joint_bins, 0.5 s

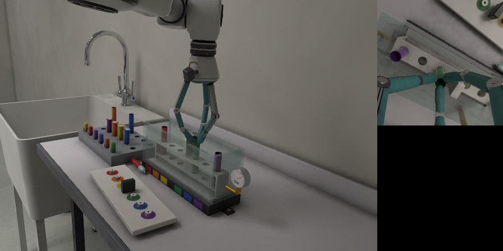R joints 66 75 -74 105 82 -83 -45, 503 -478 145, 1 1 -100, 26 97 2, 12, tips 0 -11 199, 10 6 199, -12 6 199. Torso joints 485. Base. Camera -109 -895 411, 77 56 -30, 60 -80 5

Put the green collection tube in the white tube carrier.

126 127 128 127 128 130 127 0 128 128 128 128 128 128 128 128 128 128 128 128 128
